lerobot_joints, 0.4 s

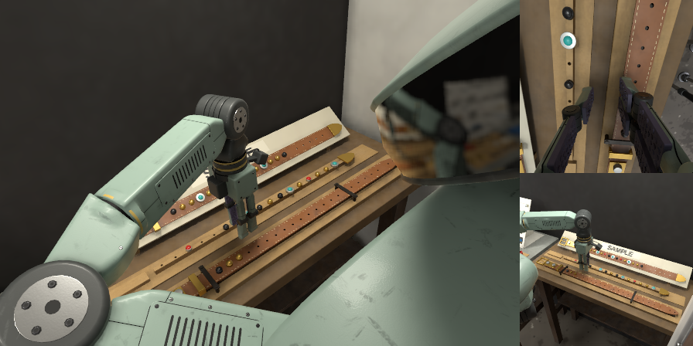R joints -60 110 73 121 64 93 19, 604 -40 60, 0 0 -100, -99 -10 0, 31. Torso joints 580. Base. Camera 139 205 576, 67 -44 -60, -60 -80 -8
{"j1.pos": -59.8, "j2.pos": 110.3, "j3.pos": 72.9, "j4.pos": 120.7, "j5.pos": 63.6, "j6.pos": 93.5, "j7.pos": 19.2, "grip.pos": 26, "t1.pos": 579.7, "forward.pos": 0.0, "left.pos": 0.0, "turn_left.pos": 0.0}

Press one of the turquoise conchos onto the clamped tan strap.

{"j1.pos": -47.2, "j2.pos": 110.3, "j3.pos": 79.0, "j4.pos": 110.5, "j5.pos": 67.5, "j6.pos": 92.6, "j7.pos": 23.2, "grip.pos": 26, "t1.pos": 579.6, "forward.pos": 0.0, "left.pos": 0.0, "turn_left.pos": 0.0}
